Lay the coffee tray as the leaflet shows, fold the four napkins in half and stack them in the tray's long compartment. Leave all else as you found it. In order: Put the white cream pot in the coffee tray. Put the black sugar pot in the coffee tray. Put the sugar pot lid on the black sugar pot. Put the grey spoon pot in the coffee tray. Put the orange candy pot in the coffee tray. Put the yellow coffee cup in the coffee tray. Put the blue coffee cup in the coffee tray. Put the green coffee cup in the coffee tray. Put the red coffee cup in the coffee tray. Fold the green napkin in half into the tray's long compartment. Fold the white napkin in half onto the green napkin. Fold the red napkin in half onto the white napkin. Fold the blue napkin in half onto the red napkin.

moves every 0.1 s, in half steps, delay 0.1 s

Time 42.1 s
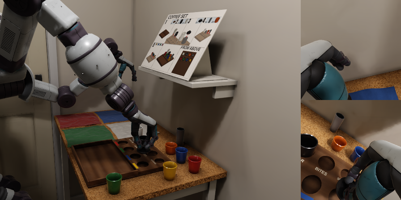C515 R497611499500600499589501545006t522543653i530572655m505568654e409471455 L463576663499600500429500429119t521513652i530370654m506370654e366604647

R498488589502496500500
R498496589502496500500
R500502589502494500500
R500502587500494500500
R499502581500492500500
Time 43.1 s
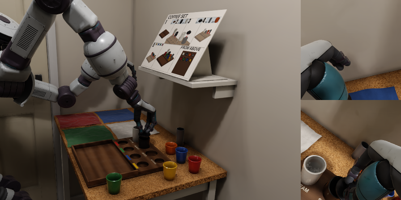C515 R497612536499600500585501552006t522544653i530572655m505568654e421469475 L463576663499600500429500429119t521513652i530370654m506370654e366604647

R498516518502498498500
R499516510
R500510504
hold
hold
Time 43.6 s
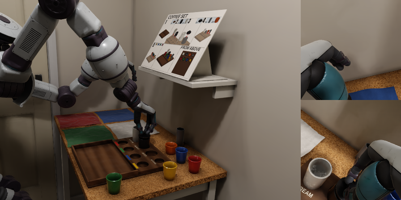C515 R497615539500600500585499553006t522544653i530572655m505568654e424473474 L463576663499600500429500429119t521513652i530370654m506370654e366604647

hold
R500504500t500513496i500490496m501495498
R500508498
R500510498
R500510500
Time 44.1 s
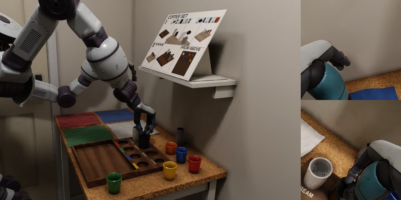C515 R497616539500600501585499553006t522543653i530571654m506568654e425474473 L463576663499600500429500429119t521513652i530370654m506370654e366604647

R498508500
R498508500498500500500
hold
hold
hold
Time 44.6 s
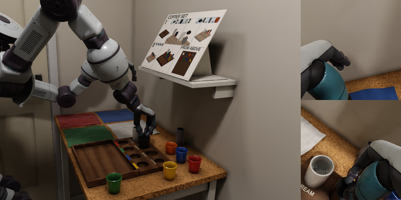C515 R496617539500600500585500553006t522543653i530571654m506568654e426474473 L463576663499600500429500429119t521513652i530370654m506370654e366604647

hold
Rt500510497i499493498m500496499
Rt500503499i500498499m500499499
Rt500499500i500501500m500501500
hold
Rt500499500i500501500m500501500
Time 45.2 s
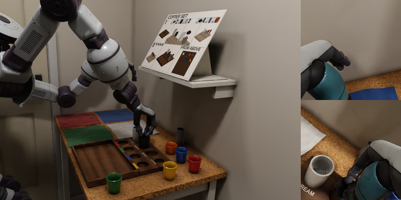C515 R496617539500600500585500553009t522542653i530573654m506569654e426474473 L463576663499600500429500429119t521513652i530370654m506370654e366604647

Rm500501500
Rt500497500i500503500m500504500
Rt500493500i500507500m500510500
Rt500492500i500510500m500514500
Rt500495500i499507500m500509500
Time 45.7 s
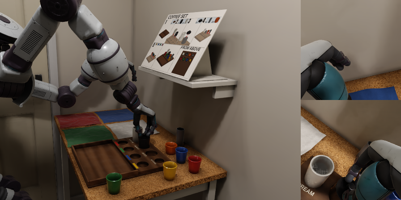C515 R496617539500600500585500553023t522535653i530580654m506579654e426474473 L463576663499600500429500429119t521513652i530370654m506370654e366604647

Ri499502500
hold
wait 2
R500492500t500497500i500504500m500503500
R500484500t500493500i500507500m500507500
R502470500t500490500i500510500m500510500
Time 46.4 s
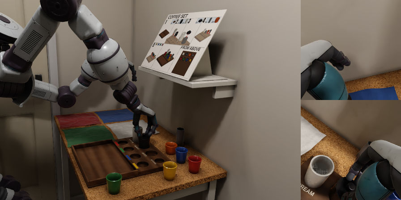C515 R496616539500600500585500553031t521532653i530584654m506584654e425473474 L463576663499600500429500429119t521513652i530370654m506370654e366604647

R502464500500498500500t500489500i500511500m500511500
R508464501496492496500t500489500i500511500m500511500
R514472500493484493500t500488500i500511500m500511500
R522480499489478489500t500491500i500508500m500508500
R526486497488474487500i500505500
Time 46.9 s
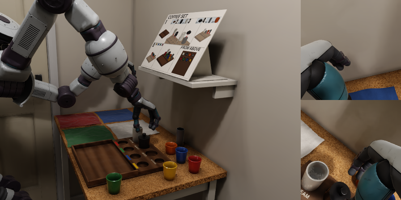C515 R498609539504600497581499559065t521515653i530601654m506601654e421468477 L463576663499600500429500429119t521513652i530370654m506370654e366604647

R526488497488472485500
R524490497488472485500
R524488497486474486500
R526488497486474488500
R524488499488472487500
